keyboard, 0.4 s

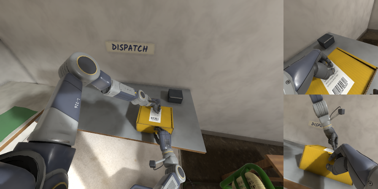R 85 612 322, -34 60 73, 18 -72 67, 3, tips 16 34 124, 16 60 126, 6 43 74, -10 40 66, -21 39 60. L 116 568 451, 30 94 -16, -57 4 -82, 0, tips 15 -38 123, 16 -58 125, 6 -44 74, -10 -40 66, -22 -39 59. Base. Head 10 42. Camera 686, 0 67 74, 100 0 0

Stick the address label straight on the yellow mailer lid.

R> x1 L> a3 f1 s17 thumb 2 -10 -3 index 2 9 -3 middle 0 0 -4 ring 0 0 -5 little 1 -1 -3
